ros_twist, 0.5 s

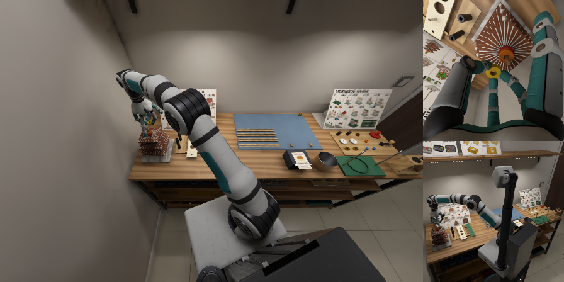R 679 288 1127, 2 -1 -100, 57 82 0, 22, tips 0 -18 146, 94 -30 144, 12 16 146, -11 15 147, -89 -29 145. Base. Camera 14 162 1685, 58 -22 -78, -35 -94 0

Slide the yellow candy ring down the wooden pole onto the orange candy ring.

twist: {linear: {x: -0.029, y: 0.051, z: -0.020}, angular: {x: 0.00, y: 0.00, z: 0.02}}
gripper: {position: 0.007}
thumb: {thumb_x: 0.000, thumb_y: 0.000, thumb_z: 0.000}
index: {index_x: 0.000, index_y: 0.000, index_z: 0.000}
middle: {middle_x: 0.000, middle_y: 0.000, middle_z: 0.000}
ring: {ring_x: 0.000, ring_y: 0.000, ring_z: 0.000}
little: {little_x: 0.000, little_y: 0.000, little_z: 0.000}
cmd_vel: {linear: {x: 0.000, y: 0.000}, angular: {z: 0.000}}
